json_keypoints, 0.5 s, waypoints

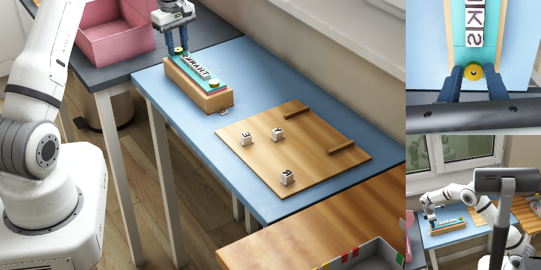R 361 549 80, 1 0 -100, -87 -50 -1, 31. Camera 398 -949 877, 0 81 -59, 99 -7 -9
{"arm": {"points": [360.4, 548.9, 199.6, 383.8, 561.9, 79.8, 339.2, 536.3, 79.4]}}

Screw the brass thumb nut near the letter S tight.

{"arm": {"points": [360.7, 548.3, 199.1, 359.9, 574.0, 79.1, 363.6, 522.8, 79.1]}}
